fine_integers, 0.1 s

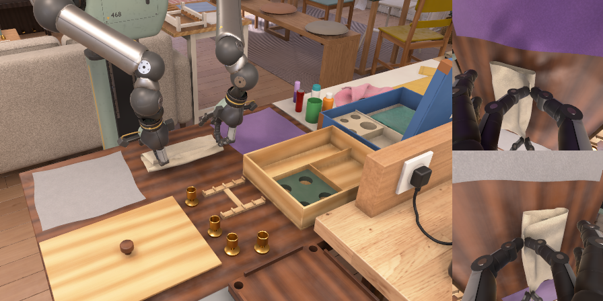R 599 -144 847, -27 18 -95, -96 4 28, 0, tips 0 -15 144, 23 80 144, 0 1 146, -23 81 144. L 612 53 850, -28 -17 -94, 96 -5 -28, 0, tips 0 13 144, 23 -81 143, 0 -4 147, -23 -80 144. Base. Camera 1503 -515 1505, -70 46 -55, 55 83 0
59908,-14439,84741,20690,-22161,-4922,0,0,-1457,14448,2303,8016,14385,0,129,14618,-2303,8088,14372,61160,5261,85014,-21640,-21065,4958,0,0,1268,14433,2303,-8078,14348,0,-352,14655,-2303,-8016,14360,0,0,0

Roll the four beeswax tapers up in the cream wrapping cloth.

60315,-14473,84740,20708,-22193,-4871,0,0,-953,14251,2303,8025,14378,0,-664,14227,-2303,8101,14372,61604,5184,85025,-21643,-21063,4948,0,0,857,14301,2303,-8044,14364,0,499,14248,-2303,-8100,14421,4,-13,-4
